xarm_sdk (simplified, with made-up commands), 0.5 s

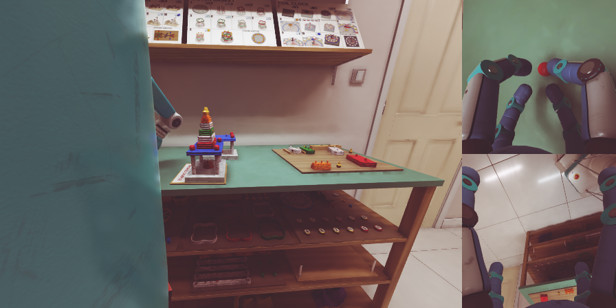R 274 -390 1247, 0 0 -100, 0 100 0, 126, tips 0 -73 123, 72 0 123, 0 72 123, -72 0 123. L 93 784 850, -71 5 -70, -9 98 16, 26, tips 0 20 123, 19 0 123, 0 -20 123, -19 0 123. Base. Head 60 16. Camera 124 81 1036, 49 83 -28, 86 -51 0
right.set_servo_cartesian([273.6, -389.5, 1246.7, 180.0, -0.1, -180.0])
right.set_gripper_position(850)
right.move_thumb(0.0, -72.6, 123.2)
right.move_index(72.4, 0.0, 123.3)
right.move_middle(0.0, 72.4, 123.3)
right.move_ring(-72.4, 0.0, 123.3)
left.set_servo_cartesian([93.1, 784.0, 850.0, 167.1, -43.7, -165.6])
left.set_gripper_position(177)
left.move_thumb(0.0, 19.9, 123.3)
left.move_index(18.7, 0.0, 122.7)
left.move_middle(0.0, -19.7, 123.1)
left.move_ring(-19.0, 0.0, 123.3)
base.move(0.0, 0.0, 0.0)
head.move(59.5, 15.9)

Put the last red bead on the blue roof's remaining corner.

right.set_servo_cartesian([273.4, -389.6, 1246.7, 180.0, -0.1, -180.0])
right.move_ring(-72.3, 0.0, 123.3)
left.set_servo_cartesian([87.2, 784.5, 854.0, 164.9, -30.0, -149.1])
left.set_gripper_position(178)
left.move_thumb(0.0, 19.7, 123.3)
left.move_index(19.4, 0.0, 123.0)
left.move_middle(0.0, -19.5, 123.5)
left.move_ring(-19.7, 0.0, 123.5)
base.move(0.2, 0.0, 0.0)
head.move(59.4, 16.0)
